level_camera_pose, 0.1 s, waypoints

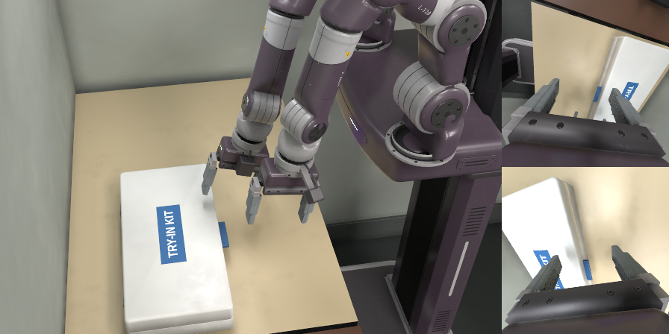R -42 985 1022, -29 95 -6, 94 30 16, 94. L 52 906 872, -18 98 -3, -96 -18 -20, 94. Base. Camera 1088, 0 67 74, 100 0 0
R489746505471595494594530516094 L513726468482598497404482480094 B500500500

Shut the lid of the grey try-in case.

R494738512484599497597516516094 L513726468483598497404482480094
